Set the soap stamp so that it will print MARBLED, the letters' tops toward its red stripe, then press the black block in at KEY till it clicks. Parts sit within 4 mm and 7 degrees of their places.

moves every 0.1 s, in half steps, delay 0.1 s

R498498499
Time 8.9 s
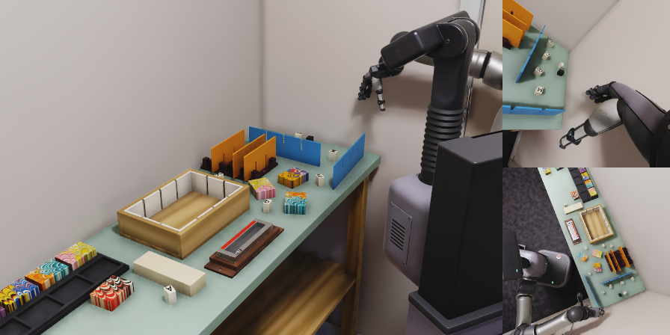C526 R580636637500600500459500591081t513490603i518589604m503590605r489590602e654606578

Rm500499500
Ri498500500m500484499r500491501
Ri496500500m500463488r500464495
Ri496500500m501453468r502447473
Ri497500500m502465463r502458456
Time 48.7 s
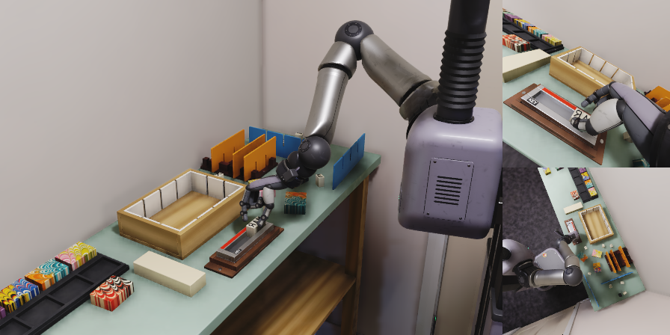C526 R498664534474590465416497554015t513520604i513558605m505537554r491535549e558581588

R501432596m500500505r500499505
R503454630502502497500m500500502r500500504
R509474653503504495500m500500502
R516488661505504493500m500500502
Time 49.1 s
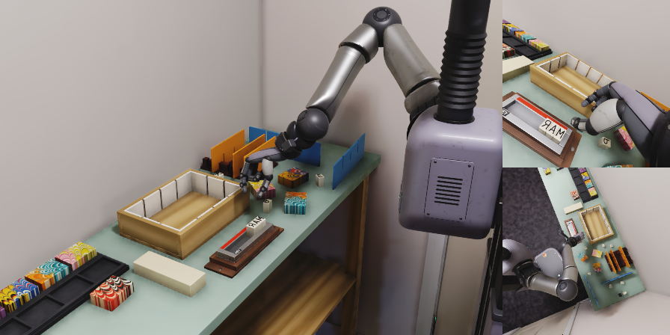C526 R499654553475591467416497555015t513520604i513559605m506536560r491534555e578575594

R522494663506506492500r500500501
R528498662506508492500e572478495
R535498662509508491500e554462479
R543498661510510490500e527446462
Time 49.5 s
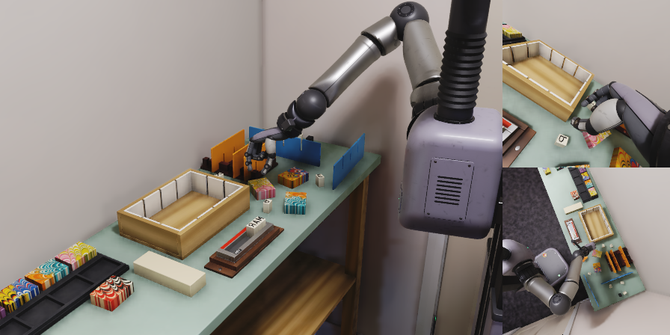C526 R502654575478593469418499557015t513520604i513559605m506536562r491534555e589573595

R551498659512510486500e497430442
R558496657515512486500e464422426
R564494656515514486500e437430419
R569492652518516486500e423446426
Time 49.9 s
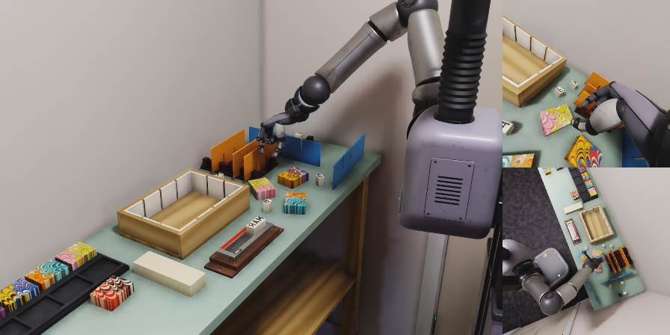C526 R510654601483595476421501561015t513520604i513559605m506536562r491534555e591563588

R578494646519516484500
R583496642520516482500
R591498638521516481500
R596506631521516481500
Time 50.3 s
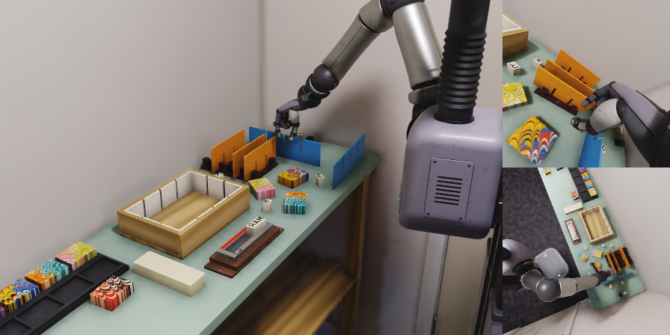C526 R522654624489598486427501568015t513520604i513559605m506536562r491534555e581557578

R592522616521516481500
R583542598519514484500
R559556566514510488500
R535558537
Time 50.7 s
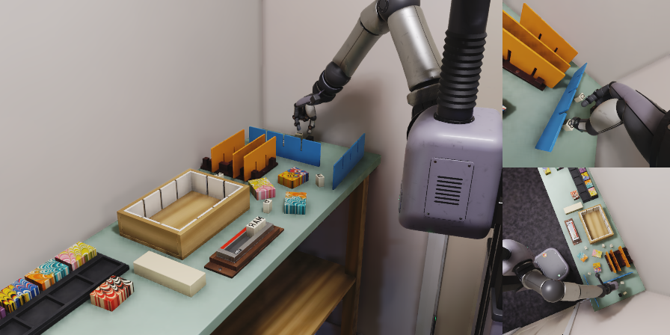C526 R536658643498600497433501574015t513520604i513559605m506536562r491534555e579560582

R512548514
R503536502
R498524499
R501516498
